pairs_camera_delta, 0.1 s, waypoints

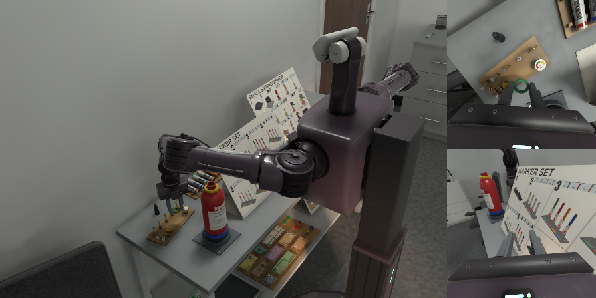R 227 27 1632, -85 52 -7, -36 -49 80, 34. L -182 224 1520, 6 84 55, 93 -24 26, 33. Base. Camera 1084, -7 -84 -54

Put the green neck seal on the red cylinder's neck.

R: position x=+0 y=+0 z=+0 rotation rx=-0.7 ry=+0.6 rz=-0.3 | L: position x=+10 y=-52 z=-49 rotation rx=-0.4 ry=-0.1 rz=-0.8 grip=-5 | base forward=+0 left=+0 turn_left=+0.0
